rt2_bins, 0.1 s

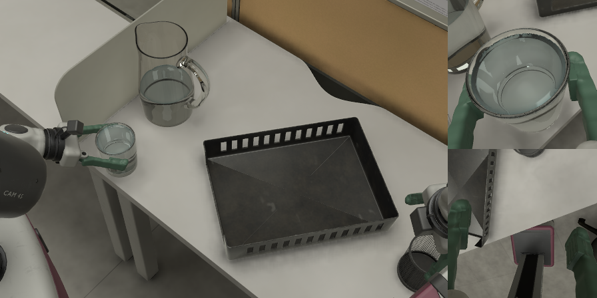R 610 -141 330, 15 18 -97, -34 -91 -22, 100. L 310 404 70, 88 -16 -44, -17 -98 1, 84. Camera 152 -334 1106, 28 49 -82, 88 -48 2

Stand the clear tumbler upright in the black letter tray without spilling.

0 128 128 128 128 128 128 0 128 128 130 128 128 128 65
